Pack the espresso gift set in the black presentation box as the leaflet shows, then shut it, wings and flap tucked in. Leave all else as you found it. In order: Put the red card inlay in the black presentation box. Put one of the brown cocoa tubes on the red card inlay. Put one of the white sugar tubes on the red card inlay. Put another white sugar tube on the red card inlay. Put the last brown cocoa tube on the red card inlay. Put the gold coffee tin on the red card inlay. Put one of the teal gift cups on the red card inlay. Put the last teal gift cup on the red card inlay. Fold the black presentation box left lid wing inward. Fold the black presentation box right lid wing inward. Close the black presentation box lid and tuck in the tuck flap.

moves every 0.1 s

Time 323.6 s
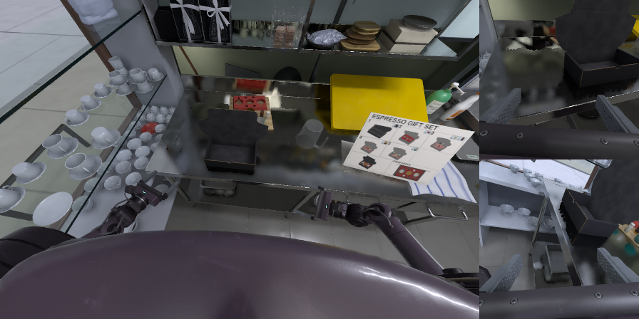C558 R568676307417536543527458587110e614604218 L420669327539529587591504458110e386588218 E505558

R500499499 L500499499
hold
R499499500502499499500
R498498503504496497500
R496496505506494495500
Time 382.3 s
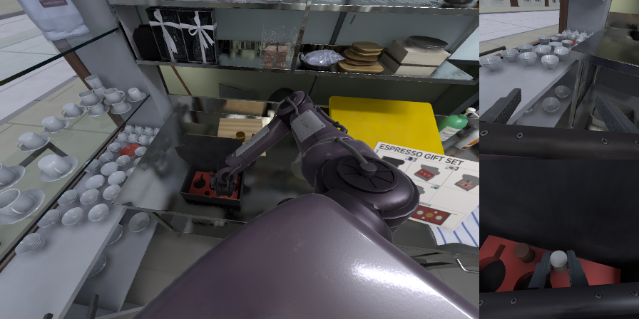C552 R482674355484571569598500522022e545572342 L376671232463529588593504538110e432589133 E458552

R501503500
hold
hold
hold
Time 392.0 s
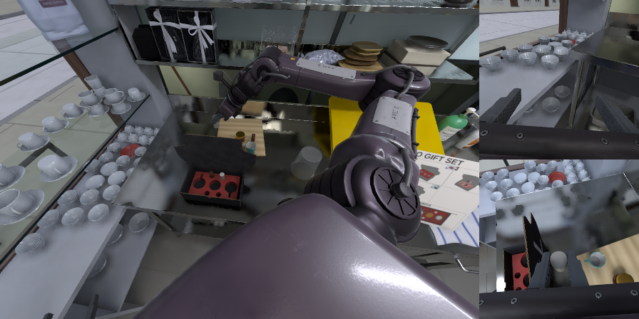C552 R476603374438577517526500596022e587550330 L376671232463529588593504538110e431589133 E458552

R477482458500498500500e493492505
R478496456
R480511457500498500500
R483525461500497501500
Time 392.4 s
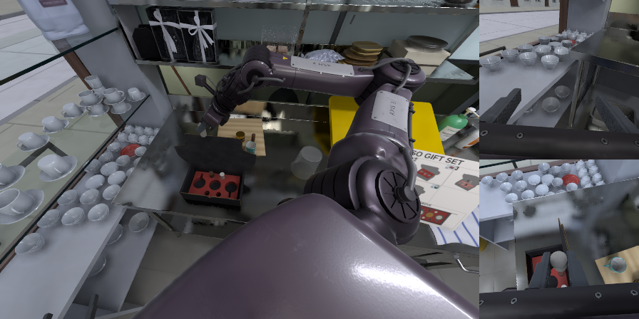C552 R466601355438577516524500597022e583547333 L376670232463529588592504538110e431589133 E458552

R488535466
R493540472500497500500
R496544476500496500500
R498546479500495501500
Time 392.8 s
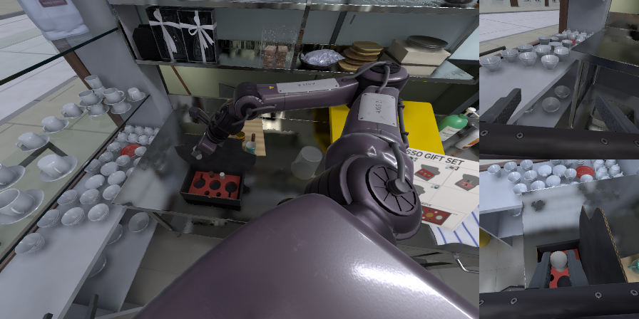C552 R462619342437577513519500598022e580550335 L376670232463529588592504538110e431589133 E458552

R499548481500494501500
R501549484500493500500e488509507
R502550487500492500500
R503550489500491501500
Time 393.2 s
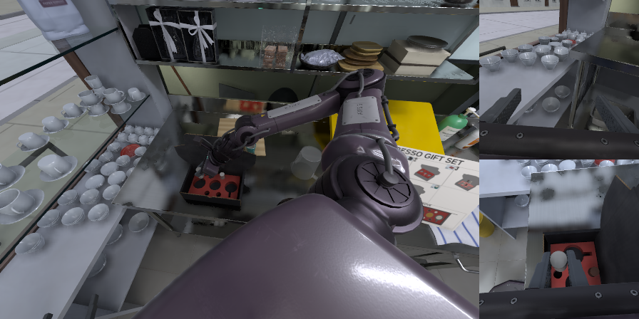C552 R462641335436577506509500600022e574555338 L376670232463529588592504538110e431589133 E458552

R504550490500491500500
R504546493500492500500
R504541495500493501500
R503531497
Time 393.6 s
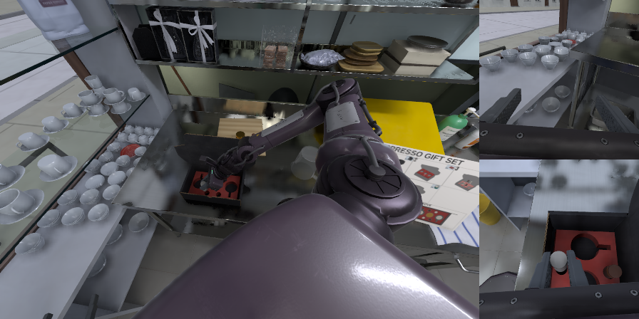C552 R463662331436576497496500600022e568562340 L376670232463529588592504538110e431589133 E458552

R502519498500499500500
R501508499e498506500
R501502500
hold
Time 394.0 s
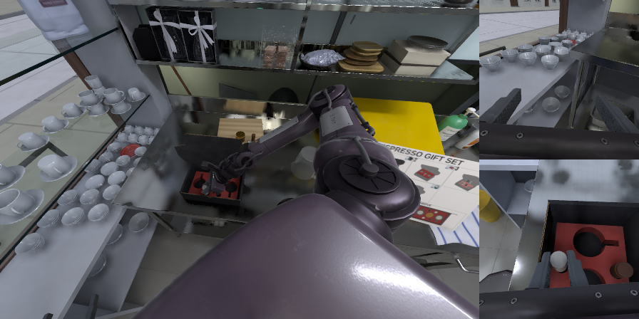C552 R463667331436577497496500600022e566566340 L376671232463529588593504538110e432589133 E458552

hold
hold
R501501501501500500500
R501502501
R502504500
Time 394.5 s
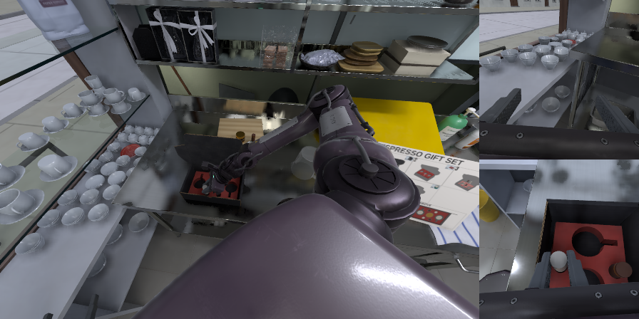C552 R463668331436577497496500600022e566566340 L376671232463529588593504538110e431589133 E458552

R502504500
R501504500
R501505500
R501505499
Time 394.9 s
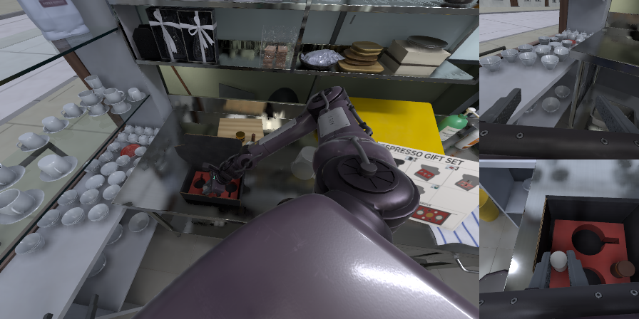C552 R463670332436577497496500600022e565567340 L376671232463529588592504538110e431589133 E458552

R500504499
R501504499
R501505500
R501505500
